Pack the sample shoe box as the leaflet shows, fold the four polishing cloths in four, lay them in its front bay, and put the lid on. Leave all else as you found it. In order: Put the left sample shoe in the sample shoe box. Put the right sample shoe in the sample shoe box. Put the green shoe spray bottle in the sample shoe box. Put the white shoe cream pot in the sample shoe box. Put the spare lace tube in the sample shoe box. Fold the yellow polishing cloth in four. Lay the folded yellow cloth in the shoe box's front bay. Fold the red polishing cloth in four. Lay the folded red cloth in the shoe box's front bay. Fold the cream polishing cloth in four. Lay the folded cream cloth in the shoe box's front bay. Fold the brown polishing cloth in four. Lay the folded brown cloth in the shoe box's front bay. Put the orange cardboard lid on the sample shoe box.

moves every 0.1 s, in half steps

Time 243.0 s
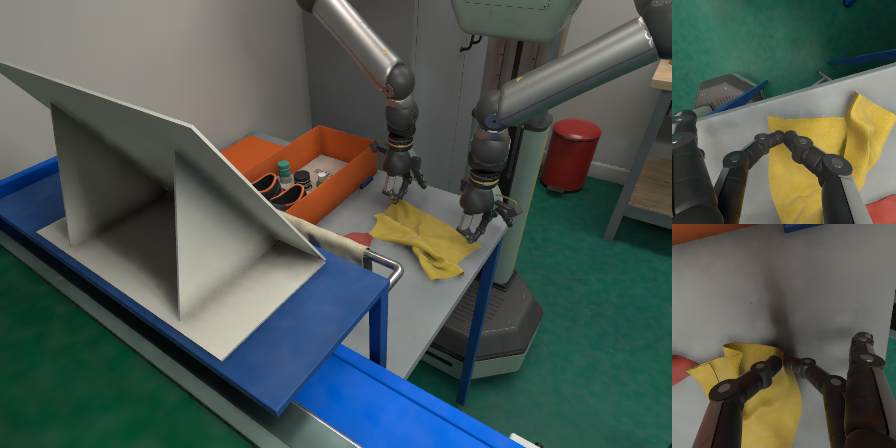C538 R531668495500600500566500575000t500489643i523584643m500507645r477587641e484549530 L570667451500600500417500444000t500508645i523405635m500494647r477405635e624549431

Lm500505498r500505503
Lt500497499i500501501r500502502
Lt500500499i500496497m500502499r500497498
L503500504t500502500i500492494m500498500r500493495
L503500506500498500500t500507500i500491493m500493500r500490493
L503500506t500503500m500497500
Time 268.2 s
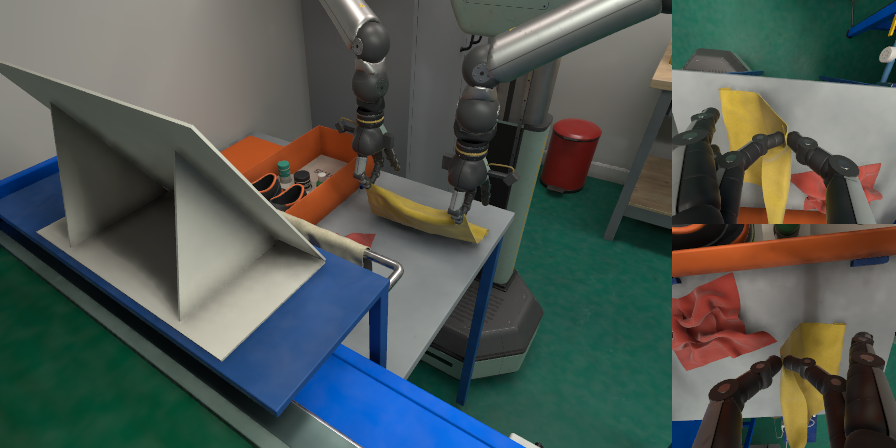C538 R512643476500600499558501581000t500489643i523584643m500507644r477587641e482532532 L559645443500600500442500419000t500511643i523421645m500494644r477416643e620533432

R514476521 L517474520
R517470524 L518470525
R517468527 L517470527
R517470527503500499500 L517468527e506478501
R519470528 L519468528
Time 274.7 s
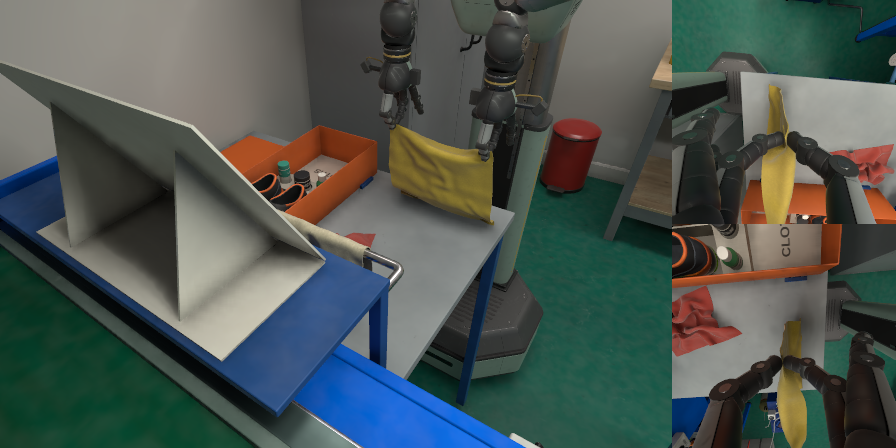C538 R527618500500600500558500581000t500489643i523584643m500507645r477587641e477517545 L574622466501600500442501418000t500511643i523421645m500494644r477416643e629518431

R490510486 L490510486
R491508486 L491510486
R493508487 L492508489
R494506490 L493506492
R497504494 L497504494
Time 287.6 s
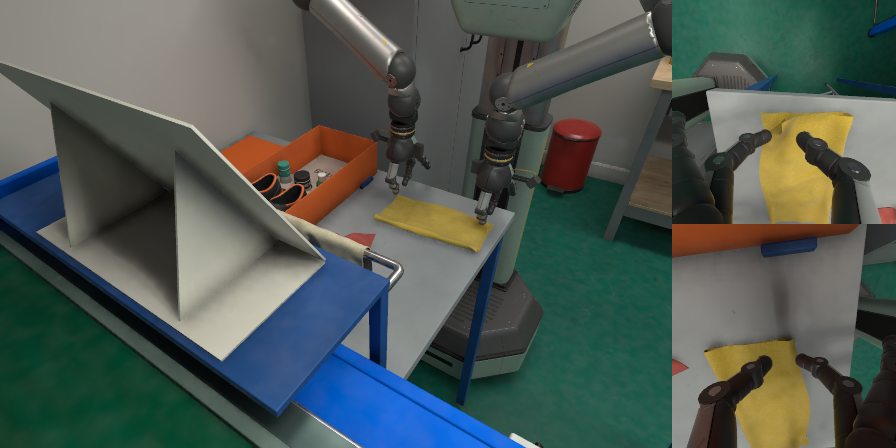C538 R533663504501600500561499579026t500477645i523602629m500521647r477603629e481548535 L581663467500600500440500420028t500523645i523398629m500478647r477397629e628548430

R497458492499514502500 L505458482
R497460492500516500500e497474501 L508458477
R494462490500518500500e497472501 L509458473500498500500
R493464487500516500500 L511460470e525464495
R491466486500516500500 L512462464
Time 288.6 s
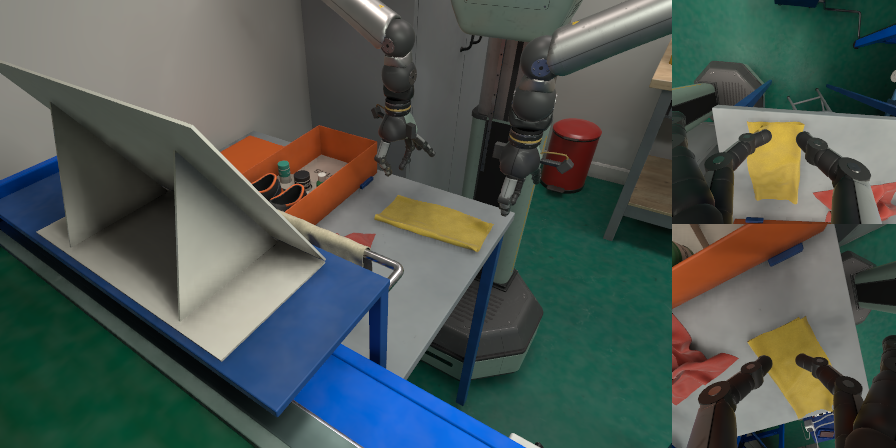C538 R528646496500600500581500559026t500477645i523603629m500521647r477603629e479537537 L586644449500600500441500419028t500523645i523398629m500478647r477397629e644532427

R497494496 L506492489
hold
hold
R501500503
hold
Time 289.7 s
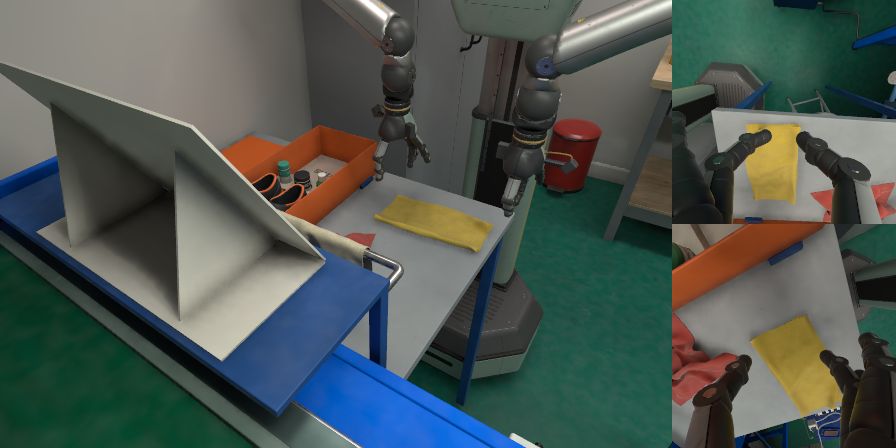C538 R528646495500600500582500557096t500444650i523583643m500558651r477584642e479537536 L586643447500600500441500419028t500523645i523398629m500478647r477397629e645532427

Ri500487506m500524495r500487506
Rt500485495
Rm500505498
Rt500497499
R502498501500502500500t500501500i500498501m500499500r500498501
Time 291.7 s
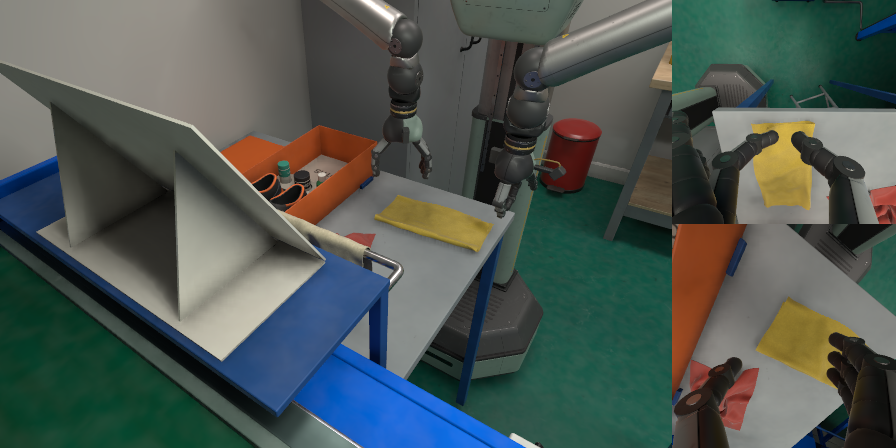C538 R531645491499600500600501502098t500443646i523557647m500558647r477558647e481540533 L585650454500600500436499423014t500517644i523398630m500486646r477402633e640536427

R508500497498524499500t500507500i500494500m500493500r500495500 L496508512500504500500t500500501i500499499m500498501r500495496
R507502499500524500500t500506500m500496500 L500512513
R508500497500522500500t500506500i500493500m500494500r500494500 L498510512500502500500t500500501m500499501r500497498
R508500497500522500500t500506500i500496500r500492500 L498512512500504500500r500497497
R508500497500522500500t500506500i500496500m500493500r500490500 L496512512500504500500
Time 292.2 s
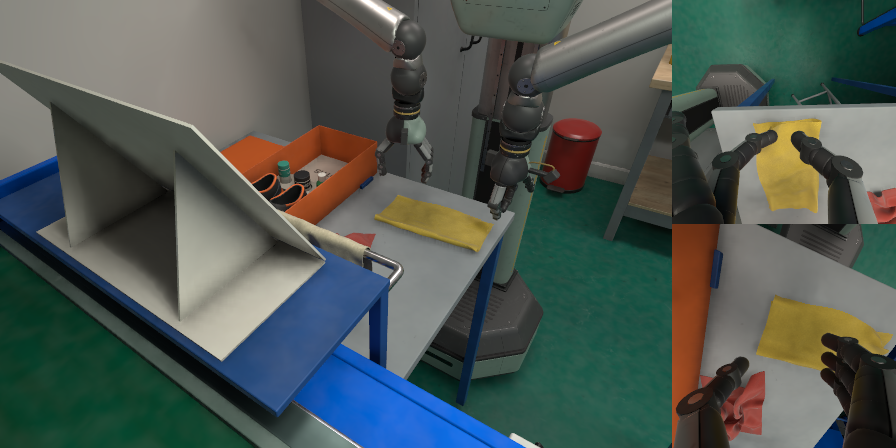C538 R533646490500600500598500480082t500450646i523550647m500550647r477549647e482541532 L584654457500600500433500425015t500517645i523398629m500485647r477399630e637538427

R509502496500522500500t500506500i500496500m500495500r500496500 L496512512500504500500
R509502496500522500500t500506500i500493500m500495500r500496500 L498512512500504500500
R511502497500522500500t500506500i500495500m500495500r500496500 L497512514500504500500
R511502497500522500500t500506500i500494500m500495500r500493500 L495512513
R511504497500522500500t500506500i500495500m500495500r500496500 L495512513500504500500
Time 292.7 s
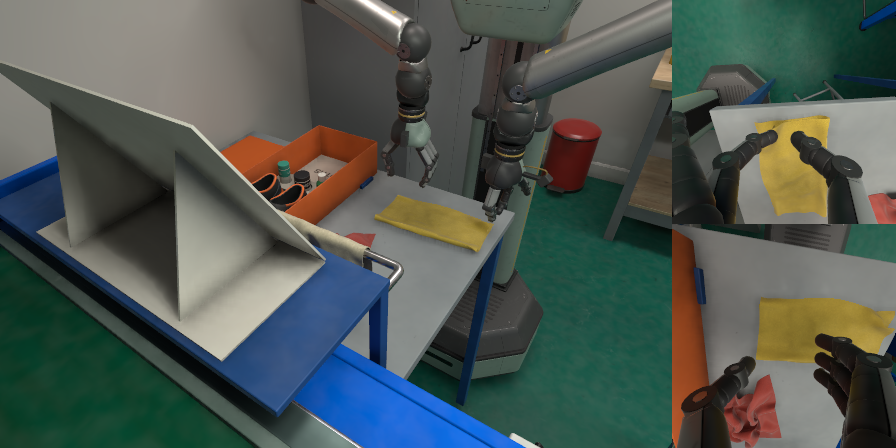C538 R536647488500600500592500460067t500458646i523542647m500543647r477541647e484544530 L583657460500600500431500428014t500517645i523398629m500485647r477397629e633541428

R510504498500520500500t500503500i500495500m500495500r500495500 L496512512
R510504498500518500500t500504500i500495500m500495500r500495500 L496512512499502502500
R508502497498516499500t500505500i500495500m500495500 L496510512499502502500
R505500498498512499500i500495500m500495500r500495500 L498508508500502500500
R504500500500508500500t500501499i500499500m500499500r500499499 L499504506
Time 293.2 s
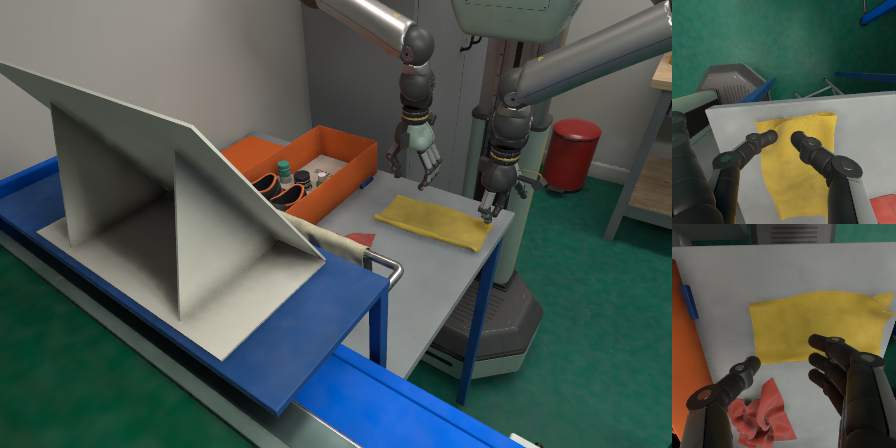C538 R538648487500600500585500447054t500464646i523535647m500536647r477535647e485546529 L582661462500600500429500429014t500517645i523398629m500485647r477397629e631544428

Rt500505498i500497499m500497499r500496499
Rt500501500i500498500m500498500r500498500
Rt500502500i500499500m500499500r500499500
Rt500499500i500499500m500499500
R504500500m500499500 L503494499
R509502496 L507486495
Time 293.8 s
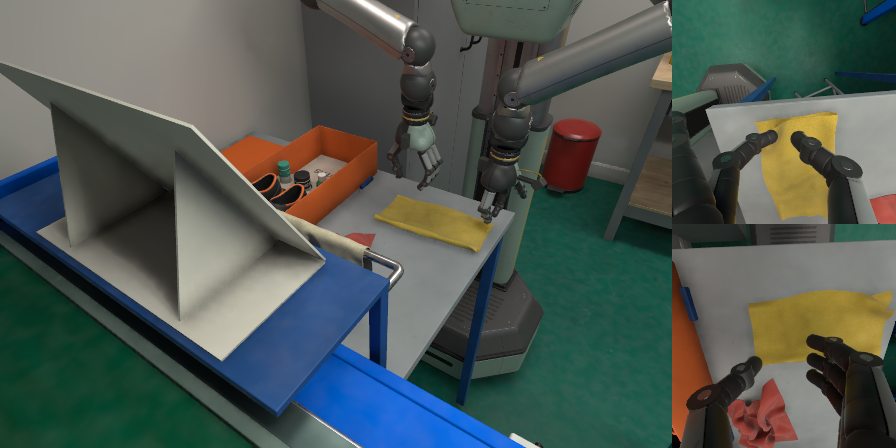C538 R538648487500600500584500446051t500465645i523534646m500534646r477533647e485546528 L582660462500600500429500429014t500517645i523398629m500485647r477397629e631544428

R516506490 L513476489500498500500t500502500m500498500
R525512486 L515466483500496500500
R529516484499500502500 L519460476500494500500t500503500m500497500
R527520483 L522456471498494499500
R526526484498498499500e525514477 L521456468499494497500t500502500m500498500e531462496
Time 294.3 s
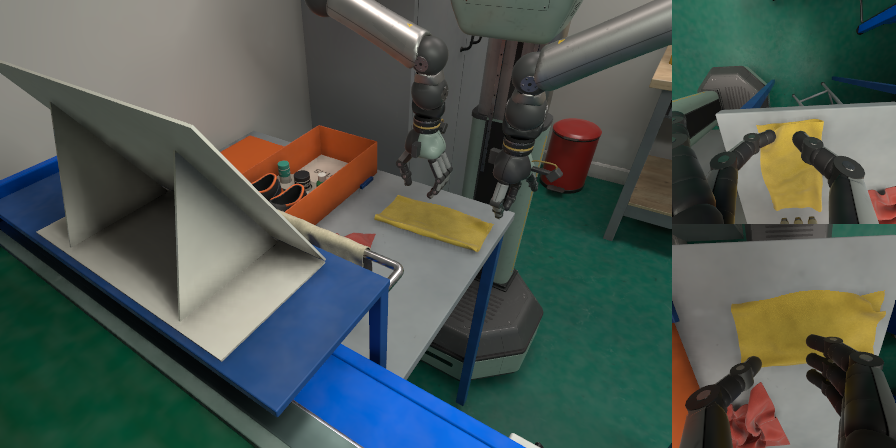C538 R544652483500600500584501446051t500465645i523533646m500533646r477533647e491550522 L586651456500600500432499426019t500519645i523398629m500483647r477397629e639537427

R524532485 L519456467501494498500t500503500m500497500
R520536488496500498500 L519456465500494500500
R519542490 L518458462500494500500t500504500m500496500
R516544490497500496500 L514462460500494500500t500502500m500498500
R514544494 L513466462500494500500t500503500m500497500
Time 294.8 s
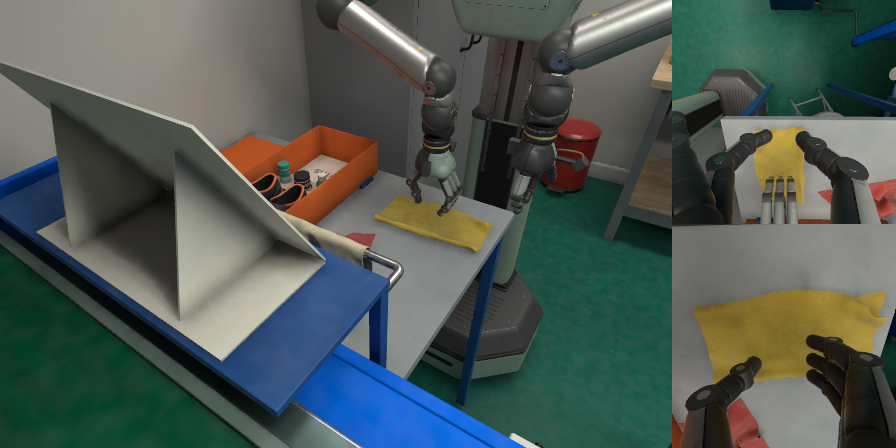C538 R550663479502600499584498447051t500465645i523533646m500533646r477533647e497557519 L591640446500600500437500423027t500523645i523398629m500479647r477397629e651529427

R509538496 L510472467
R505530498498500499500 L506480476498498499500t500503500m500497500
R504518500 L502486488498498499500
R501506503
hold
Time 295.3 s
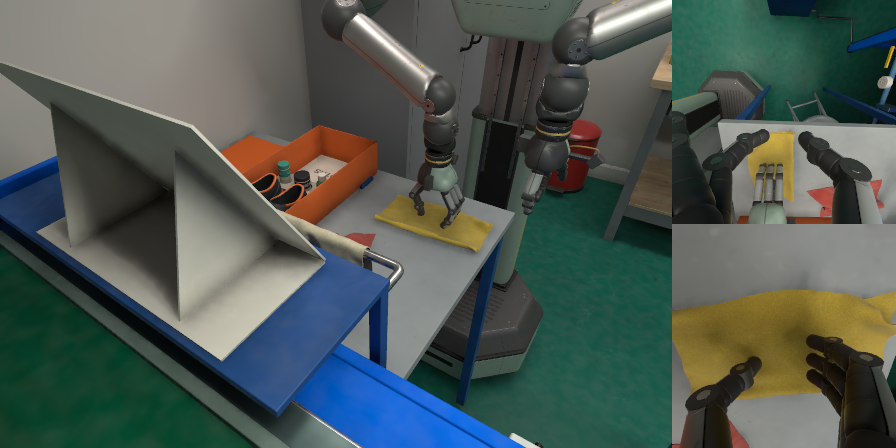C538 R552670477502600498585497447051t500465645i523533646m500533646r477533647e499562518 L593636439500600500439500421033t500526645i523398629m500475647r477397629e655526428

L501498503
hold
hold
R501502503
R499504502
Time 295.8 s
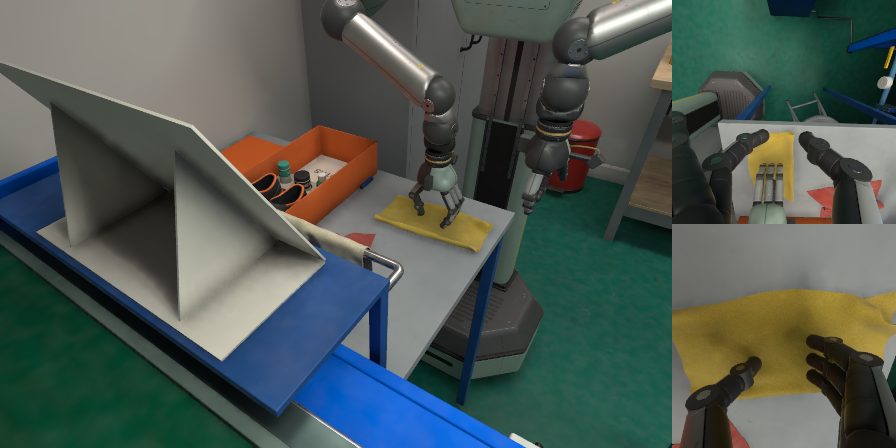C538 R552670477502600498585497447051t500465645i523533646m500533646r477533647e499562518 L593636439500600500439500421034t500526645i523398629m500475647r477397629e655526428

R499506502
R501506503
R500504504
R500504504
R501504503
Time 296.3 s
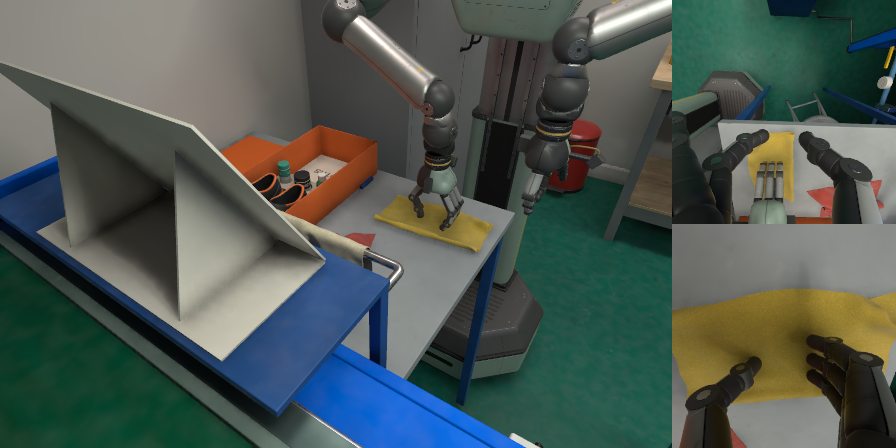C538 R552672477502600498585497447051t500465645i523533646m500533646r477533647e499563519 L593636439500600500439500421034t500526645i523398629m500475647r477397629e655526428

R501504503
hold
Rt500501500
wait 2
Rt500501501
R499502502501500503500
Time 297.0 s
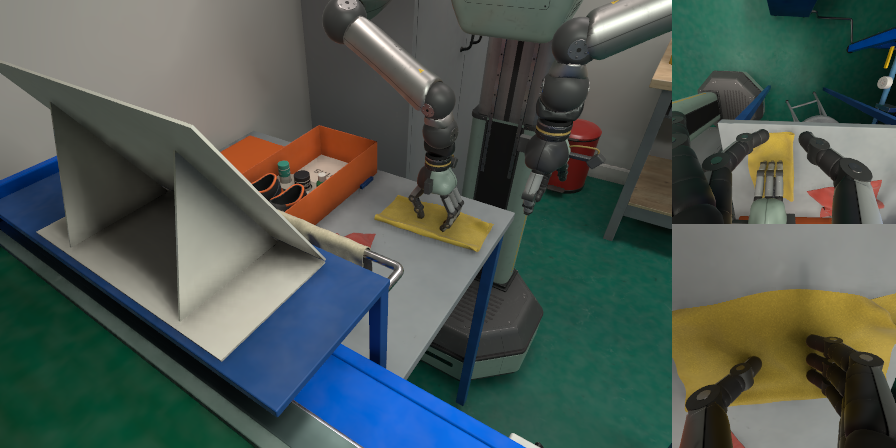C538 R552673477502600498585498447050t500465645i523533646m500533646r477533647e500563518 L593636439500600500439500421034t500526645i523398629m500475647r477397629e655526428

R499504502
hold
hold
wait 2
R499504502500500500500
Rr500499501
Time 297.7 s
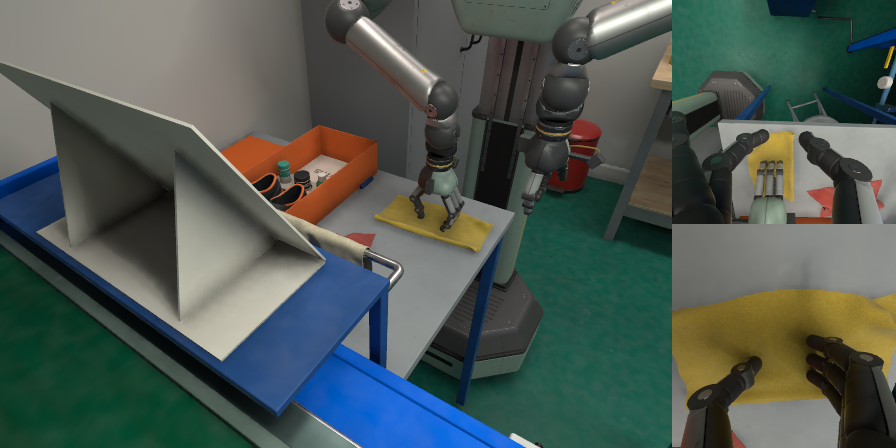C538 R552673477501600499585499447050t500465645i523533646m500533646r477533646e501563517 L593636439500600500439500421034t500526645i523398629m500475647r477397629e655527428

Ri500500501
R498504504t500501500
hold
Rt500505499i500498500m500498500r500497499
Rt500508498i500497499m500496500r500496499
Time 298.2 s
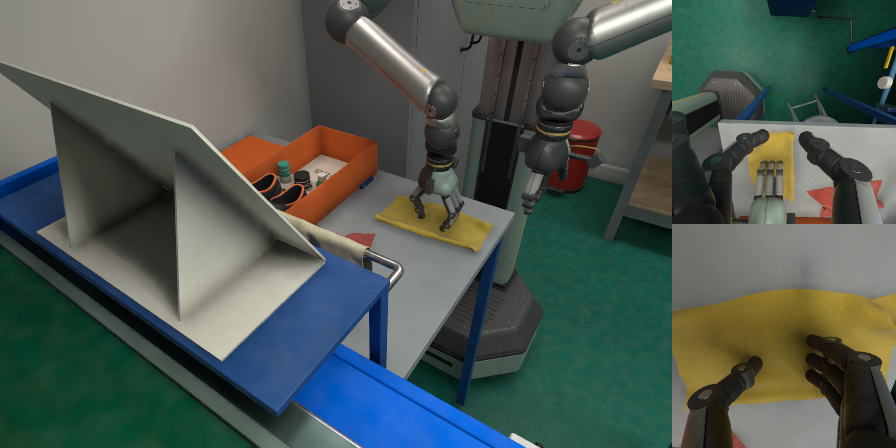C538 R552673477501600499585498447048t500467645i523532647m500532646r477532647e501563518 L593636439500600500439500421034t500526645i523398629m500475647r477397629e655527428

Rr500496499
Rt500506499i500496500m500497500r500496500
Rt500505500m500497500
R497504505t500504500i500496500m500496500r500497500
Rt500504500i500496500m500496500r500496500
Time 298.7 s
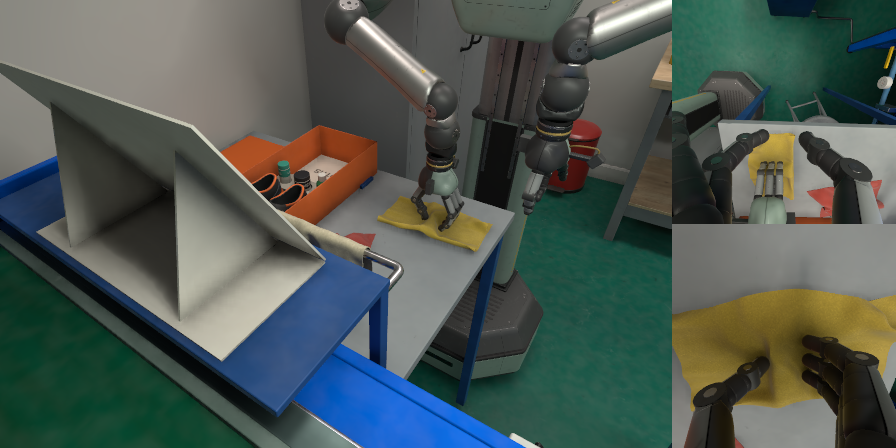C538 R552673477501600499585498447036t500475644i523528646m500528646r477527646e501563518 L593635439500600500439500421034t500526645i523398629m500475647r477397629e655526428

Ri500496500m500496500r500496500
Rt500503500i500496500r500496500
R495506504t500503500i500496500m500497500r500496500
Rt500503500m500497500
R495504504t500503500i500497500m500497500r500497500
Rt500503500i500497500m500497500r500497500
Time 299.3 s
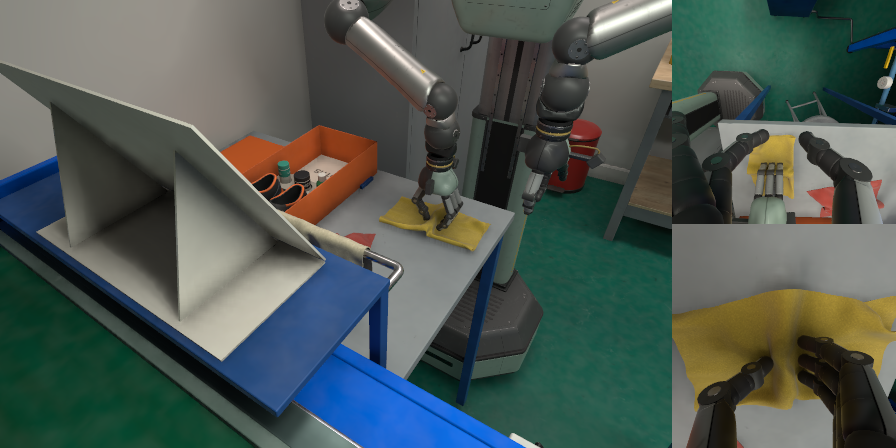C538 R552673477501600499585498447027t500479644i523524646m500523646r477522646e500563518 L593635439500600500439500421034t500526645i523398629m500475647r477397629e655526428

Ri500497500m500497500r500497500
Rt500503499i500497500m500497500r500497500
R497506505i500497500m500497500
Rt500503499r500498500
R497504505i500498500r500498500
Rt500502500i500498500m500499500
Rm500499500
Rm500499500r500499500
R495506504t500502500i500498500m500498500
Rr500498500
R495504504
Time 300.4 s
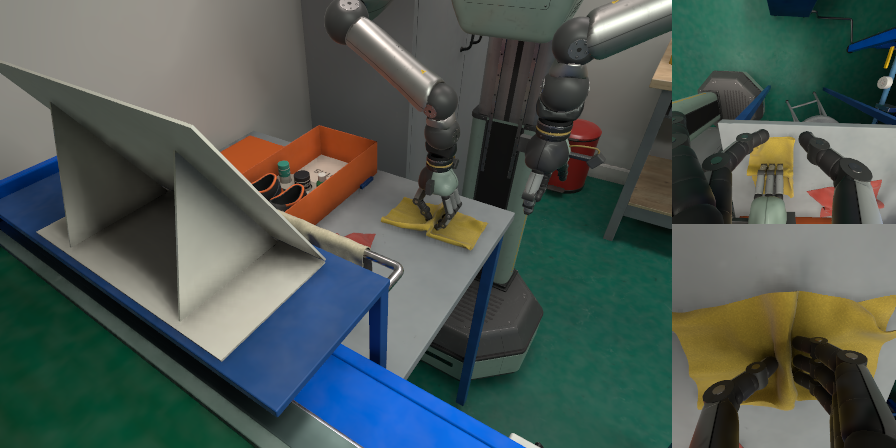C538 R552673477501600499585498447015t500485643i523517645m500517645r477517645e501563518 L593635439500600500439500421034t500526645i523398629m500475647r477397629e655526428

hold
Rt500501500i500499500m500499500r500499500
R497506505
Rt500501500r500499500
R497504505i500499501
hold
Rt500501500m500499501
hold
Ri500499500r500499500
Rt500502500m500499500
R495502504r500498500
R495498504
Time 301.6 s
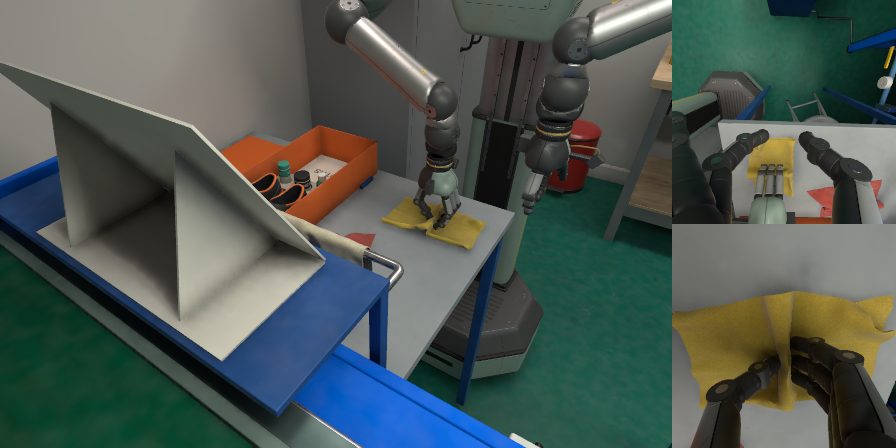C538 R552673477501600499585498447011t500487643i523515645m500515645r477514645e501563518 L593636439500600500439500421034t500526645i523398629m500475647r477397629e655526428

R495492504i500499500m500498500
R498484504t500501500i500498500
R498478504r500499500
R500474504t500501500m500499500
R501474503500502500500t500501500m500499500r500499500
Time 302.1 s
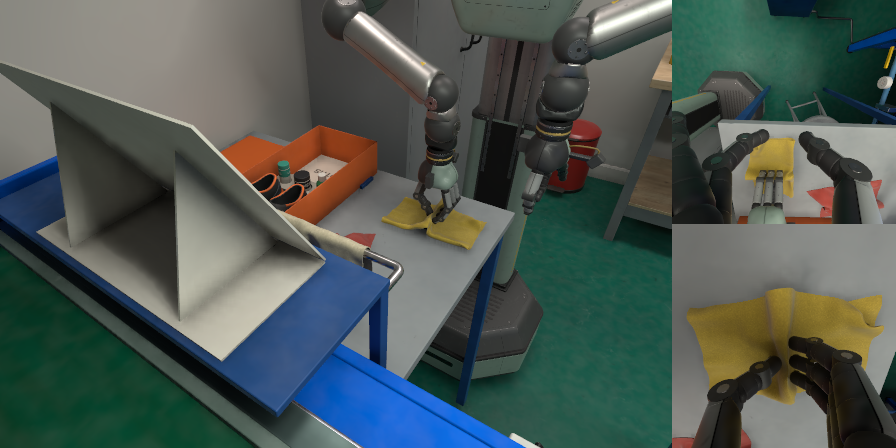C538 R552668478501600499584499447008t500488643i523514645m500513645r477513645e499561518 L593635439500600500439500421034t500526645i523398629m500475647r477397629e655526428

R499474502502502501500i500499500r500499500
R499474502t500501500m500499500r500499500
R501474503502502501500t500501500r500499500
R501476503t500497502i500502501m500501501r500502501
R501484503t500500502i500499501m500498501r500499501
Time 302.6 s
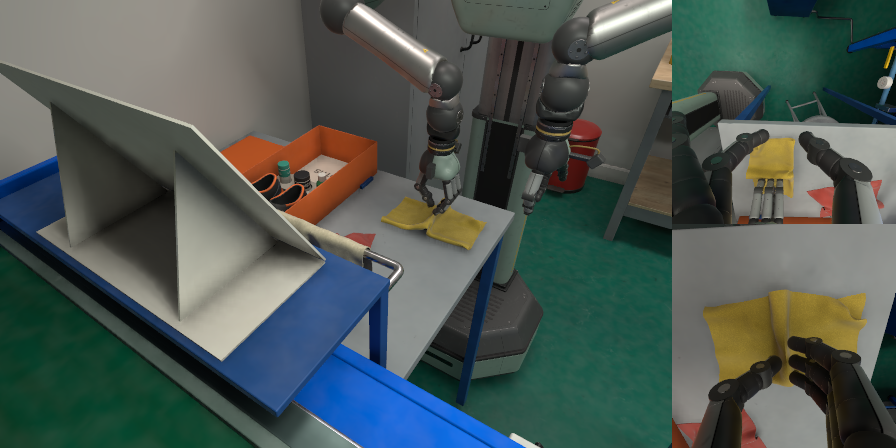C538 R552662477500600500584500445008t500488644i523514646m500513646r477513646e499557517 L593635439500600500439500421034t500526645i523398629m500475647r477397629e655526428

Rt500501502i500498501m500497501r500498501
Rt500503501i500497501m500496501r500497501
Rt500504500i500496500m500495500r500496500
Rt500501500i500498500m500499500r500499500
Rt500499500
Ri500499500m500501500r500500501
Rt500496500i500502500m500503500r500503500
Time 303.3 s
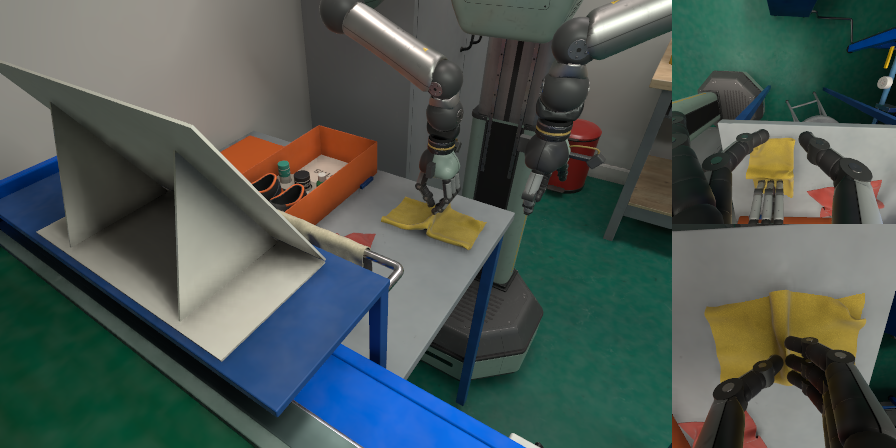C538 R552662477500600500584500445002t500490645i523510646m500509647r477510647e499557517 L593636439500600500439500421034t500526645i523398629m500475647r477397629e655526428

R498498504t500499500i500499500m500501500r500500499
R498500504498500499500t500496500i500503500m500503500r500503500
Rt500499500i500501500m500501500r500501500
R498502504t500496500i500504500m500504500r500504500
R498502504500498500500t500499500i500501500m500501500r500501500
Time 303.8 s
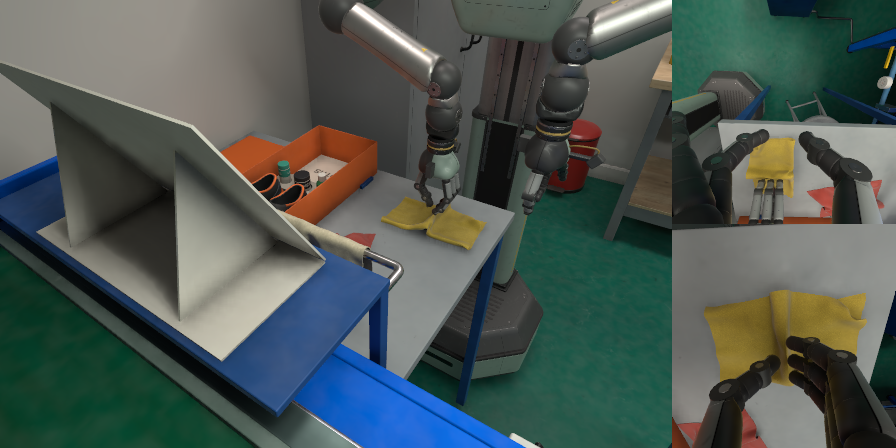C538 R551662478500600500584499445008t500487645i523512646m500512647r477512646e498557518 L593635439500600500439500421034t500526645i523398629m500475647r477397629e655526428

R498502504t500496500i500504500m500503500r500503500
R499504502498500499500t500499500i500501500m500501500r500501500
R499504502t500496500i500504500m500504500r500504500
R498504504t500499500i500501500m500501500r500501500
R498506504t500496500i500503500m500503500r500503500
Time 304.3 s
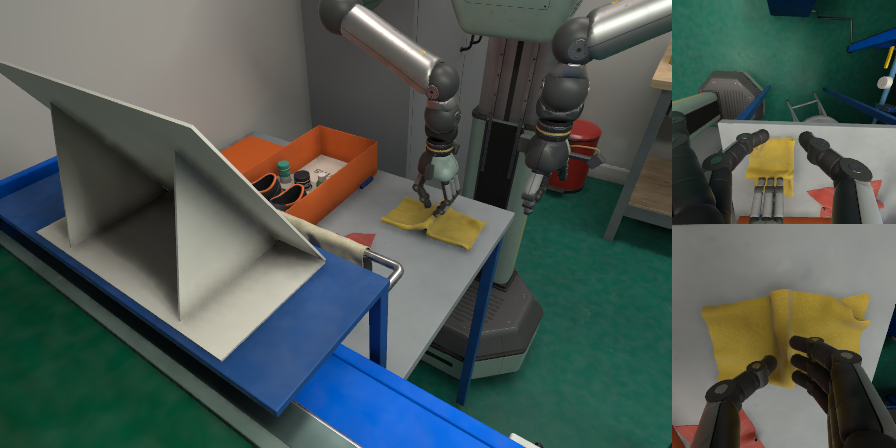C538 R551663478501600499584499446015t500483645i523516646m500516647r477516646e498558518 L593635439500600500439500421034t500526645i523398629m500475647r477397629e655526428

R499506502499498497500t500494500i500506500m500506500r500506500
R501510503t500491500i500509500m500509500r500509500
R500516504t500489500i500511500m500511500r500511500
R500522504t500491500i500509500r500509500
R499524502m500505500
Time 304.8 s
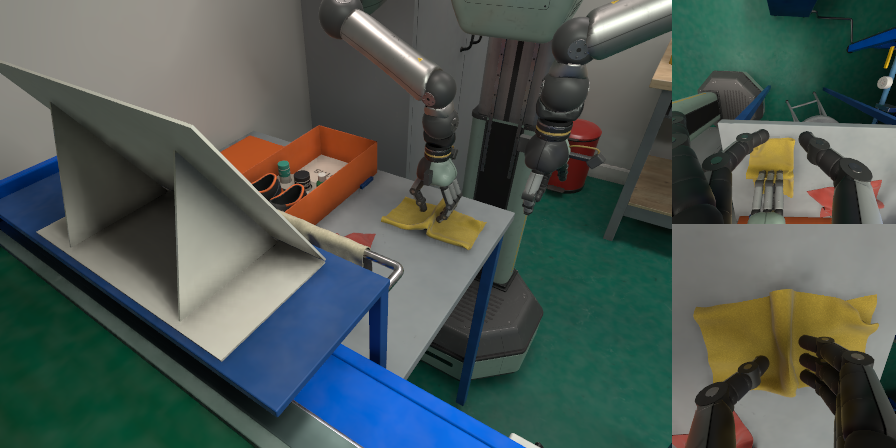C538 R551667478502600499585498447037t500472645i523527647m500527647r477527646e498561519 L593635439500600500439500421034t500526645i523398629m500475647r477397629e655526428

R499522502
R501516503
R501510503
hold
hold
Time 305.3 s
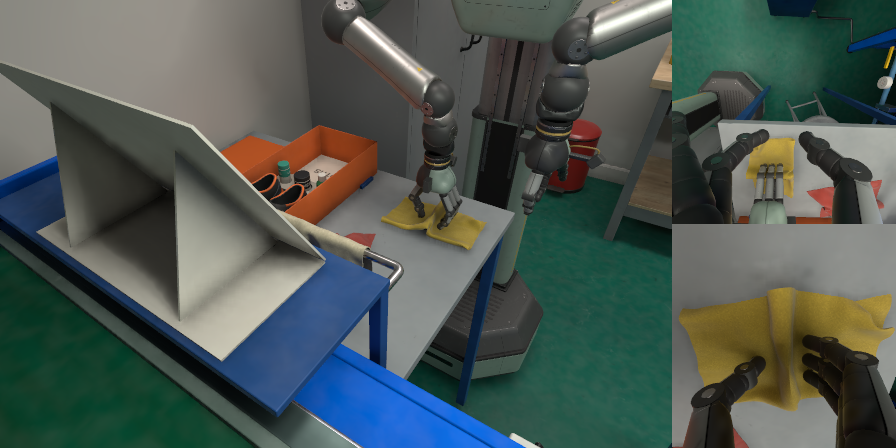C538 R551672478502600499585498447042t500469645i523529647m500529647r477529646e499563519 L593636439500600500439500421034t500526645i523398629m500475647r477397629e655526428

hold
hold
R499502502
hold
R500504504
hold
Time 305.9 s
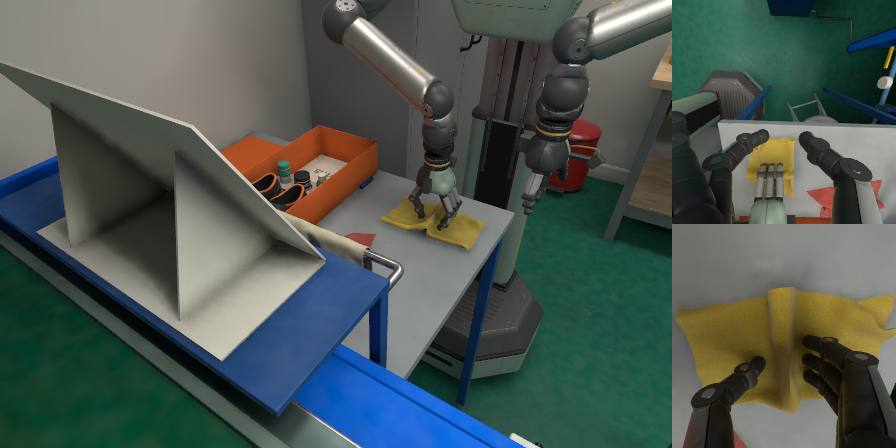C538 R551672478502600499585498447041t500470645i523529647m500529647r477529646e499564519 L593636439500600500439500421034t500526645i523398629m500475647r477397629e655526428

R499504502
hold
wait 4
Rt500502500i500498500m500498500r500498500
Rt500504499m500497499
Rt500509498i500496499m500495499r500496499
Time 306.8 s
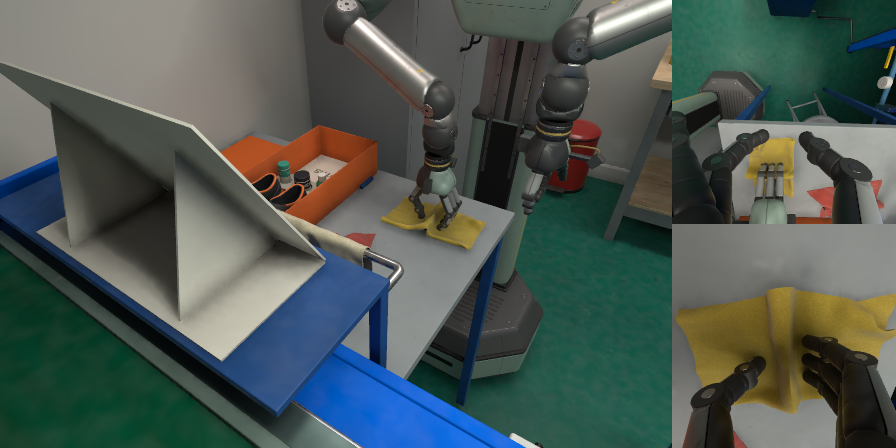C538 R551672478502600499585498447039t500470645i523528647m500527647r477528646e500564519 L593636439500600500439500421034t500526645i523398629m500475647r477397629e655527428

Rt500514497i500493499m500493499r500494499
Rt500512497m500494499r500494499
Rt500509498i500494499m500494499r500494499
Rt500504500
R500502504t500500501i500498500m500498500r500498500
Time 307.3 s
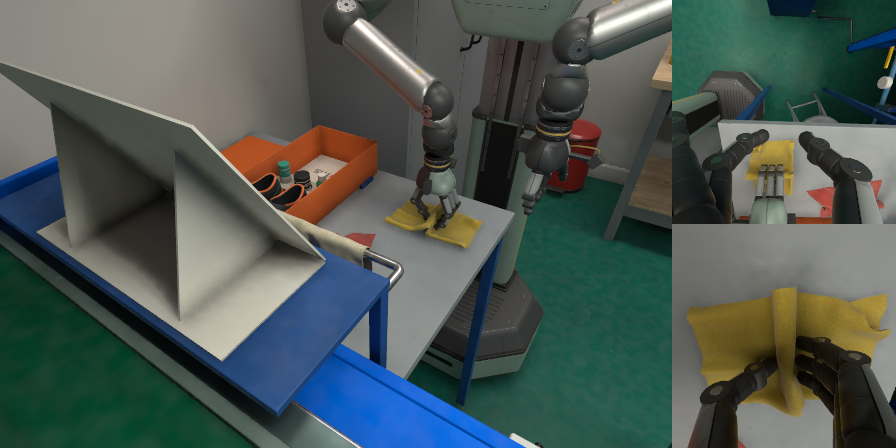C538 R551673478502600499584498447018t500484642i523520645m500519645r477521645e499564519 L593636439500600500439500421034t500526645i523398629m500475647r477397629e655526428

Rt500498502r500499501
R498502504t500497502i500500501m500500501
Rt500497501r500500501
hold
Rt500498501
Rt500497501i500501501m500501501r500501501
Rt500495501i500503501m500503501r500502501
Rt500494502m500504501r500503501
Rt500494502i500503501m500505501
R500502504t500494502i500503501r500503501
